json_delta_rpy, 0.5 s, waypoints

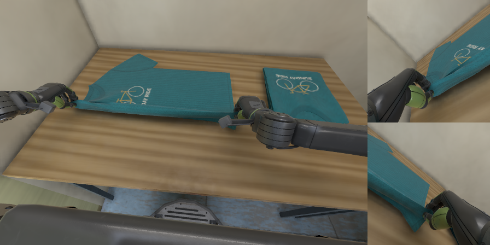R 447 -154 74, 29 0 -96, 96 1 29, 0, tips 21 45 122, 23 60 128, 5 48 123, -12 47 122, -27 49 109. L 444 467 74, 29 0 -96, -96 -1 -29, 0, tips 18 -46 121, 20 -61 126, 5 -58 125, -13 -51 122, -27 -54 109. Base. Head 6 54. Camera 93 9 505, 58 6 -81, 10 -100 0

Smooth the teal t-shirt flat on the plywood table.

{"right": {"position": {"x": -5.3, "y": -0.6, "z": -0.9}, "rotation": {"roll": -0.1, "pitch": 0.6, "yaw": 0.0}, "thumb": {"thumb_x": 0.5, "thumb_y": 34.3, "thumb_z": -22.0}, "index": {"index_x": -4.0, "index_y": -31.1, "index_z": -14.4}, "middle": {"middle_x": -0.2, "middle_y": -7.9, "middle_z": -4.8}, "ring": {"ring_x": 0.0, "ring_y": 0.7, "ring_z": 0.0}, "little": {"little_x": 0.1, "little_y": 0.0, "little_z": 0.0}}, "left": {"position": {"x": -4.8, "y": 1.1, "z": -1.1}, "rotation": {"roll": -0.1, "pitch": 0.6, "yaw": 0.0}, "thumb": {"thumb_x": 2.6, "thumb_y": -30.8, "thumb_z": -19.1}, "index": {"index_x": -0.4, "index_y": 27.3, "index_z": -12.3}, "middle": {"middle_x": -0.6, "middle_y": 12.6, "middle_z": -6.4}, "ring": {"ring_x": 0.2, "ring_y": -0.7, "ring_z": 0.5}, "little": {"little_x": 0.1, "little_y": 0.0, "little_z": 0.0}}, "base": {"forward": 0.0, "left": -0.1, "turn_left": 0.0}}
